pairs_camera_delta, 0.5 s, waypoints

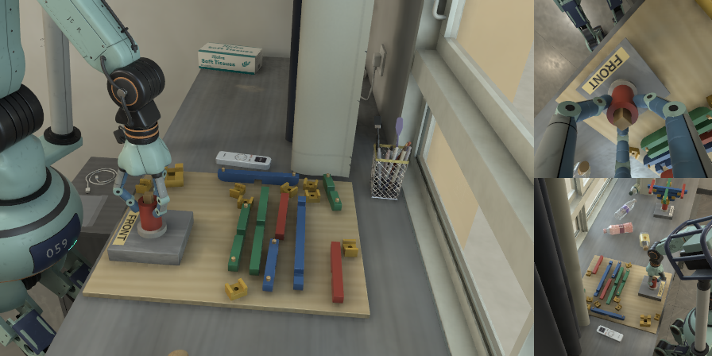R -231 52 946, -4 84 54, 97 -9 21, 35, tips 0 -25 146, 22 12 146, -23 13 146. Base. Camera 1466, 3 -84 -54

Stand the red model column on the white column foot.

position x=-1 y=+2 z=+1 rotation rx=+0.1 ry=+0.1 rz=-1.0 grip=+12 thumb thumb_x=+0 thumb_y=-9 thumb_z=+0 index index_x=+8 index_y=+5 index_z=+0 middle middle_x=-8 middle_y=+4 middle_z=+0 | base forward=+0 left=+0 turn_left=+0.0
